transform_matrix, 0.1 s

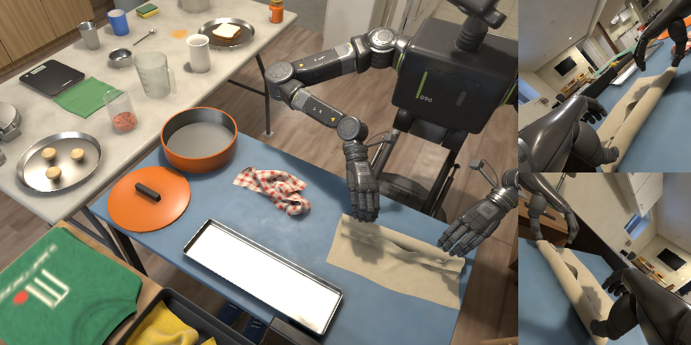R 503 -47 838, 29 25 -92, 73 57 39, 60, tips 15 9 124, 21 84 125, 4 84 125, -13 84 122, -28 87 109. L 476 171 839, 35 -17 -92, -86 34 -39, 60, tips 15 -10 124, 21 -85 125, 4 -84 125, -13 -84 122, -27 -87 109. Base. Camera 1164 29 1691, -55 -35 -76, -54 84 0
right matrix: -0.623 0.726 0.292 0.503 0.782 0.569 0.254 -0.047 0.018 0.387 -0.922 0.838; gripper: 0.060; thumb: 0.015 0.009 0.124; index: 0.021 0.084 0.125; middle: 0.004 0.084 0.125; ring: -0.013 0.084 0.122; little: -0.028 0.087 0.109
left matrix: -0.378 -0.857 0.352 0.476 -0.926 0.339 -0.168 0.171 0.025 -0.389 -0.921 0.839; gripper: 0.060; thumb: 0.015 -0.010 0.124; index: 0.021 -0.085 0.125; middle: 0.004 -0.084 0.125; ring: -0.013 -0.084 0.122; little: -0.027 -0.087 0.109
base: 0.000 0.000 0.000

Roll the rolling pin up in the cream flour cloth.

right matrix: -0.696 0.634 0.337 0.488 0.718 0.612 0.330 -0.052 0.004 0.472 -0.882 0.841
left matrix: -0.489 -0.768 0.413 0.460 -0.872 0.429 -0.235 0.172 0.003 -0.475 -0.880 0.841
